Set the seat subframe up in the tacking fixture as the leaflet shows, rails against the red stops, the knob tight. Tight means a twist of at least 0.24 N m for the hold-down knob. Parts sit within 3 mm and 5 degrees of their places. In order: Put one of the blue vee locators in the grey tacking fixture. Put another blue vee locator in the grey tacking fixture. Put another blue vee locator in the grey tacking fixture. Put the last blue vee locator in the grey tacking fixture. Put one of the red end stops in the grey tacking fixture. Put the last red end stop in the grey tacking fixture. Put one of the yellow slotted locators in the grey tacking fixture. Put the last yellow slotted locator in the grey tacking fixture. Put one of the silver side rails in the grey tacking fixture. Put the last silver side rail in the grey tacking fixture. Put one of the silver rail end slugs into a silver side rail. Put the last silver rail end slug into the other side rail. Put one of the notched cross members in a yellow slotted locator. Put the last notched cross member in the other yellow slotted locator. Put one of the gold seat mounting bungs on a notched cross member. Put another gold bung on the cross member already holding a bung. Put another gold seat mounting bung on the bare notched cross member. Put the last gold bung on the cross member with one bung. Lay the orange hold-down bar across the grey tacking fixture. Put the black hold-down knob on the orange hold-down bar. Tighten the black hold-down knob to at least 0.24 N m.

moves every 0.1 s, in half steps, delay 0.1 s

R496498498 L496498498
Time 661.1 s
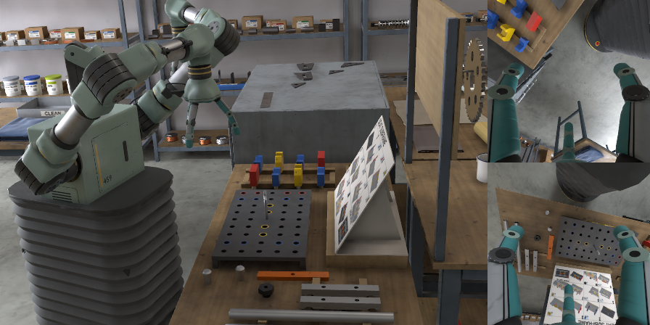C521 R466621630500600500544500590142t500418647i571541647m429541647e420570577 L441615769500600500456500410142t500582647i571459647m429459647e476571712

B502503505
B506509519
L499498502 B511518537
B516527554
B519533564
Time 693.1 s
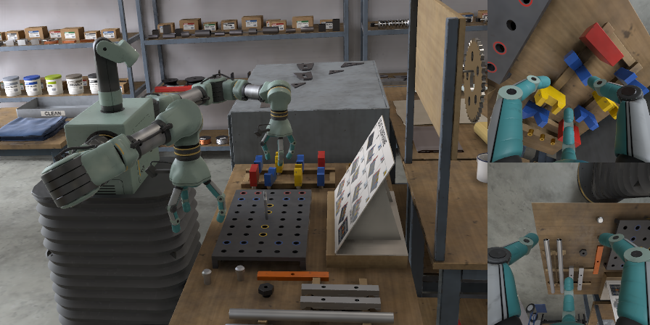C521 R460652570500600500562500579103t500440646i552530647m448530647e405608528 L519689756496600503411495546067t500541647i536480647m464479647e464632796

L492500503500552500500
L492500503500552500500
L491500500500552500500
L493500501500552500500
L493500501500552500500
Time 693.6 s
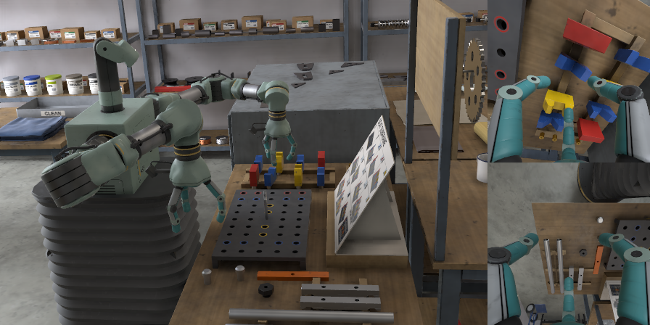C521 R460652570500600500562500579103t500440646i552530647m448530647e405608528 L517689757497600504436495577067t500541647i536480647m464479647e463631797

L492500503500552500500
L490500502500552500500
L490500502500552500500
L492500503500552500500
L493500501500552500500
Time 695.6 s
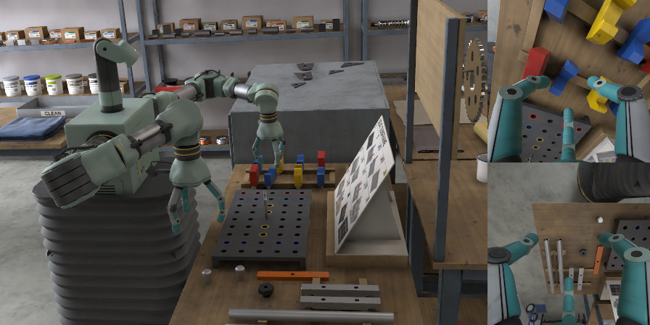C521 R460652570500600500562500579103t500440646i552530647m448530647e405608528 L513691758504600503570495571067t500541647i536480647m464479647e456629801

L492500503500552500500
L493500501500552500500
L492500503500552500500
L492500503500552500500
L490500502500552500500
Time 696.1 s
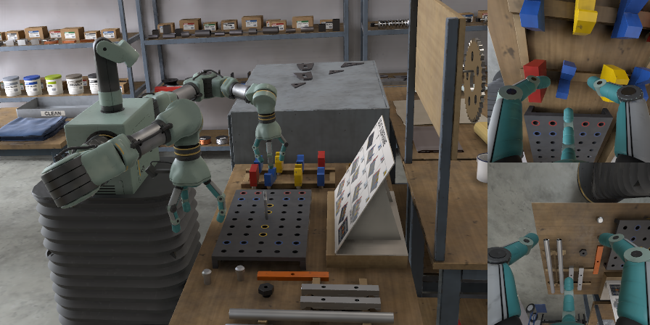C521 R460652570500600500562500579103t500440646i552530647m448530647e405608528 L511691759505600502591495541067t500541647i536480647m464479647e454629802

L491500500498552499500
L493500501498552499500
L493500501498552499500
L492500503500550500500
L492500503500550500500
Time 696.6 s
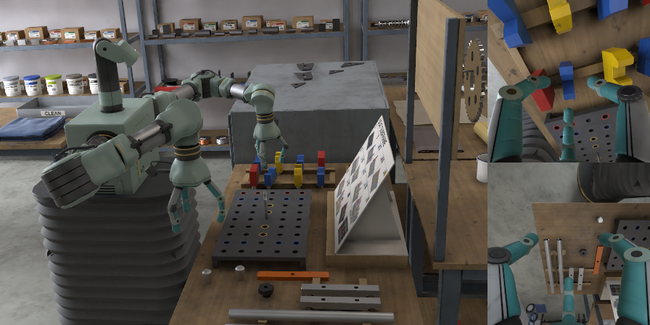C521 R460652570500600500562500579103t500440646i552530647m448530647e405608528 L510692759505600500600495506067t500541647i536480647m464479647e452629804

L492500503500548500500
L493502501500544500500
L493504501500536500500
L496512500500524500500
L496518500500514500500
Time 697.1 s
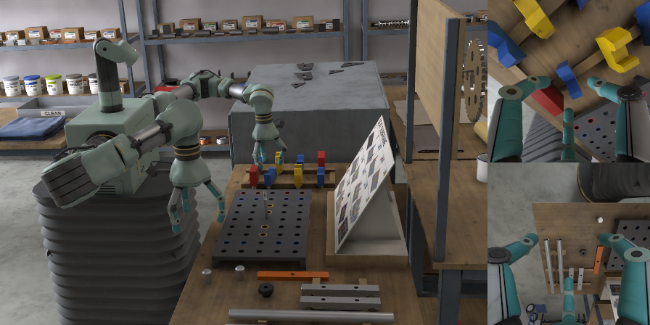C521 R460652570500600500562500579103t500440646i552530647m448530647e405608528 L509693759505600498596495474067t500541647i536480647m464479647e451629804

L497516501
hold
hold
hold
hold
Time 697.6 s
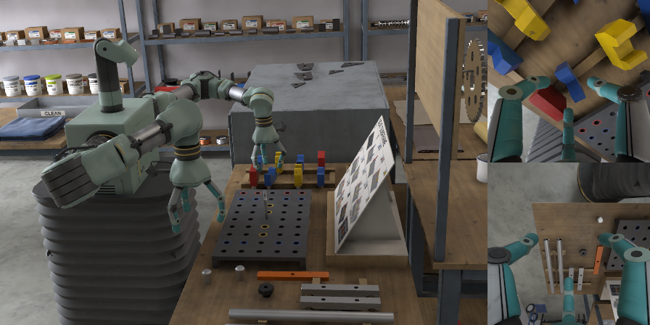C521 R460652570500600500562500579103t500440646i552530647m448530647e405608528 L509696760504600498595495468067t500541647i536480647m464479647e451630804

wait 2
L496506498t500495500i495502500m504503500
L495518497e504500497
L495532497501500498500t500494500i495502500m504503500e506504496
L496540498t500498500i499501500m502501500e506504496
L496546498t500492498i491506497m510506497e507512499
L496546500t500484495i480512493m520511493
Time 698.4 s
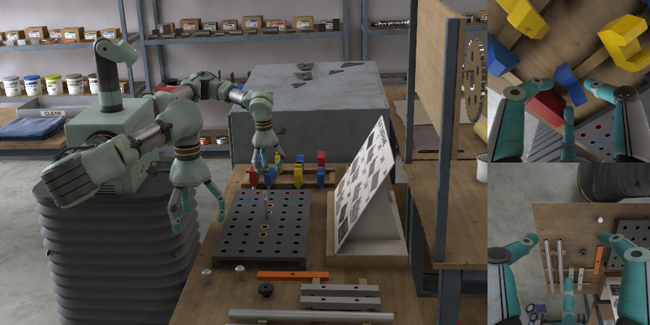C521 R460652570500600500562500579103t500440646i552530647m448530647e405608528 L508700759505600498595495468056t500535647i531482647m468483647e451630804

L497538501t500479493i475515489m525514489
L497528501t500505502i506496503m494496503
Lt500511504i516493506m485493506
Lt500513504i520493506m480492506
L500504500t500505501i508497501m488495502
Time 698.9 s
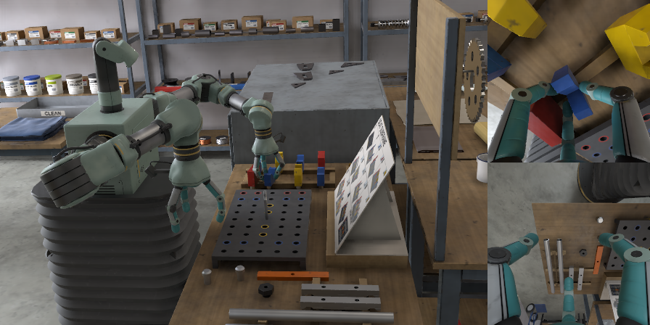C521 R460652570500600500562500579103t500440646i552530647m448530647e405608528 L508707759505600498595494468040t500530646i523486646m477486646e452633804

Lt500500499i500500499m493497501
Lt500498499
Lt500498500m499499500
Li499500500m501500499
Lt500497500i497501500m505502499
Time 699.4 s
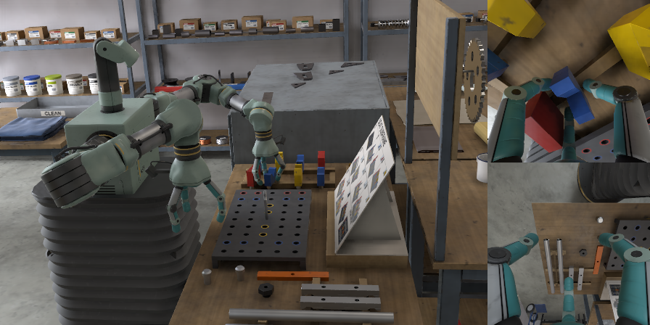C521 R460652570500600500562500579103t500440646i552530647m448530647e405608528 L508708759505600498595495468055t500534646i529483646m465481648e452633804

Lt500495500i496502500m506503499
Lt500495500m506502499
Lt500495500i496502500m506502499
Lt500495500i496502500m505502500
Lt500499500i496502500m504502500
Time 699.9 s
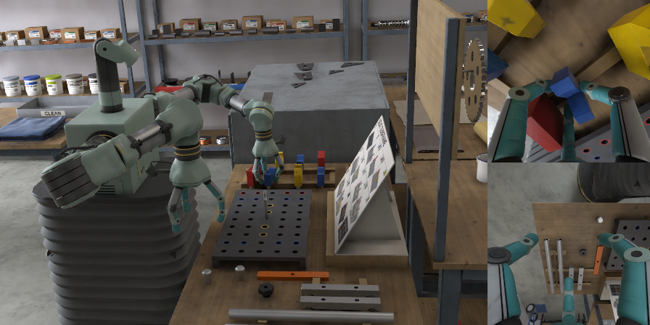C521 R460652570500600500562500579103t500440646i552530647m448530647e405608528 L508708759505600498595495468042t500527647i525486646m473484646e452633804

Lt500501500i496502500m504503500
Li496502500m504503500
Li496503500m504503500
Li501500500m504503500
Lm504503500
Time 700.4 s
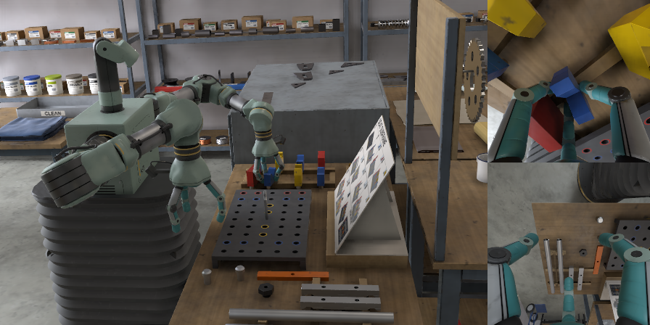C521 R460652570500600500562500579103t500440646i552530647m448530647e405608528 L508708759505600498595495468034t500528647i520488647m479488647e452633804

Lm505503500
Lm502501500
Lt500489496i487508494m512507493
Lt500479491i475515486m524514485
Lt500472485i469519478m530519477
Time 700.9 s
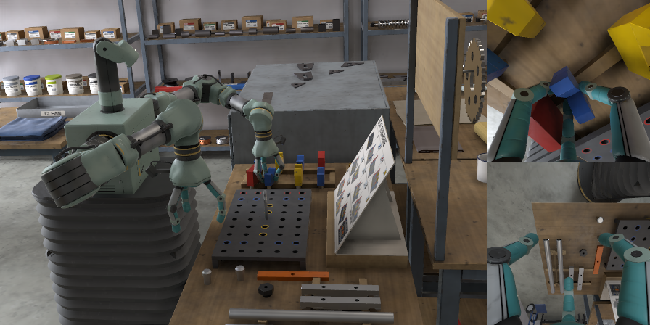C521 R460652570500600500562500579103t500440646i552530647m448530647e405608528 L508708759505600498595495468030t500527647i519488646m484489646e452633804

L498494499t500473486i477516482m523517481
L498482499t500471485i483516486m517517485
L498468499t500472486i482516485m518517484
L498442495
L499420484500504500500
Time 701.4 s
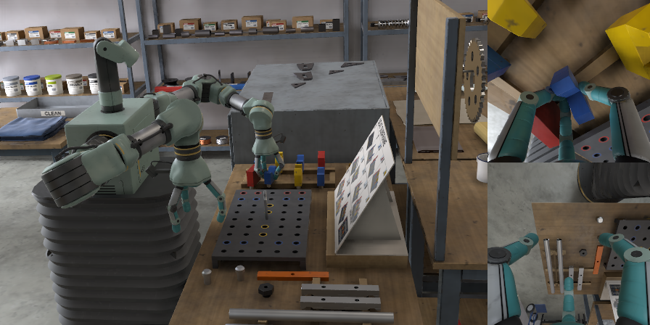C521 R460652570500600500562500579103t500440646i552530647m448530647e405608528 L508706759505600498595495468016t500525646i506490641m495490641e452632804

L502404454500514500500
L504404422500524500500
L507420393500534500500
L508438373500540500500e587462439
L507452364500544500500
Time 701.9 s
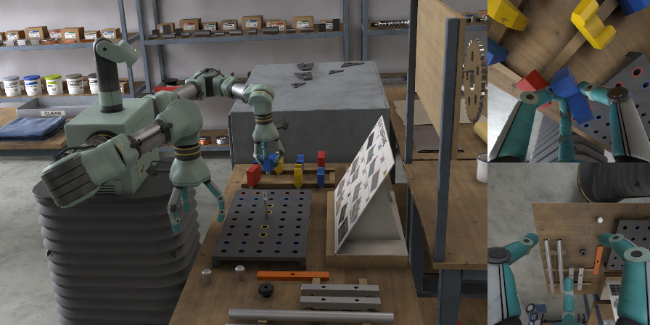C521 R460652570500600500562500579103t500440646i552530647m448530647e405608528 L509690749505600498591494458016t500525646i506490641m495490641e457627801

L507456359500546500500
L507458359500546500500
L507458359500546500500
L507460359498544499500
L507460359498544499500
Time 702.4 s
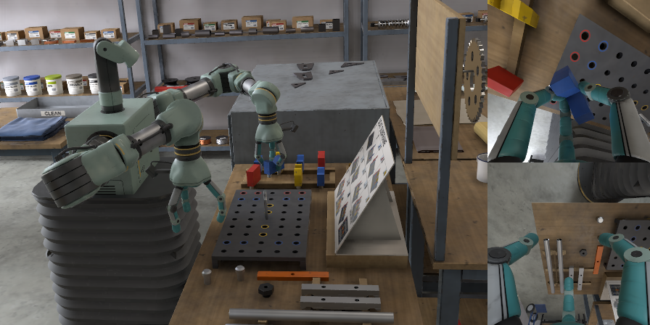C521 R460652570500600500562500579103t500440646i552530647m448530647e405608528 L511682721504600497573495432016t500525646i506490641m495490641e475620785

L507458359498544499500
L507458359500546500500
L509458360500546500500
L509460360498546499500
L509460360498544499500
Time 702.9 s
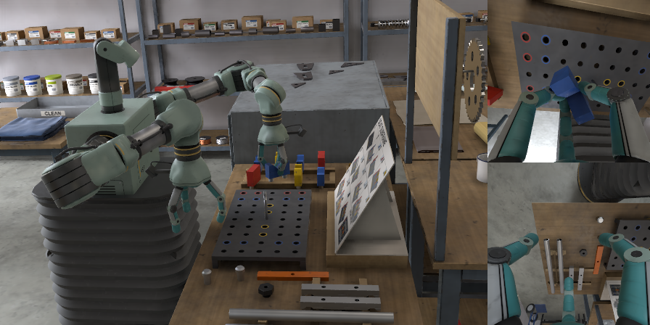C521 R460652570500600500562500579103t500440646i552530647m448530647e405608528 L513673690502600496546495411016t500525646i506490641m495490641e490614762

L507460359498544499500
L507464359498544499500
L507472359498546499500
L507490359498546499500
L508510362498546499500
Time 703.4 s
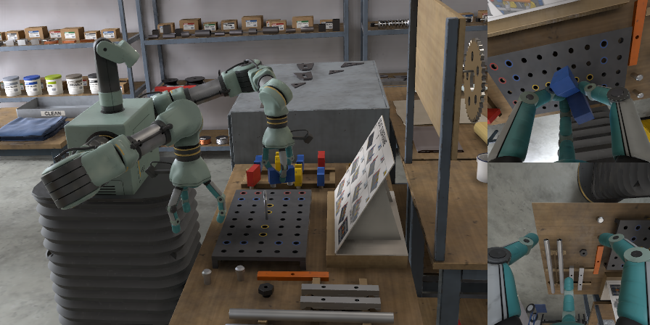C521 R460652570500600500562500579103t500440646i552530647m448530647e405608528 L515667664501600495519495402016t500525646i506490641m495490641e497608735

L507542375498542499500
L506570390498536499500
L504596418498526499500
L503610442498520499500
L500604467
